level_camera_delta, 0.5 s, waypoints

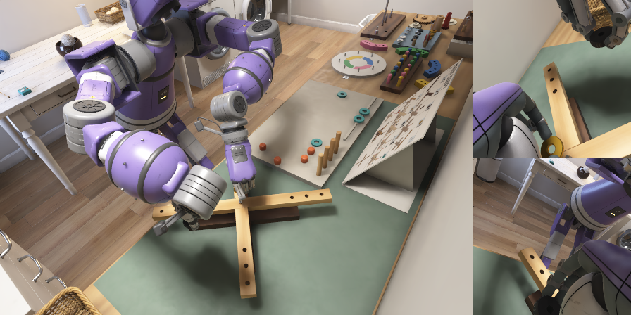R -166 563 384, 0 100 0, -53 0 85, 26, tips 15 27 124, 24 68 125, 6 68 125, -10 43 56. L -53 603 492, 0 100 2, -21 -2 98, 11, tips 17 -29 107, 18 -64 108, 6 -45 64, -10 -42 57. Base. Camera 736, -7 70 71, 99 10 0

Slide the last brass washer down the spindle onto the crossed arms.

R500500500500500500485t502515496i499492498m500492497r500499500 L501519498504500501489t500498498i501505498m500500500r500500500 B500500500
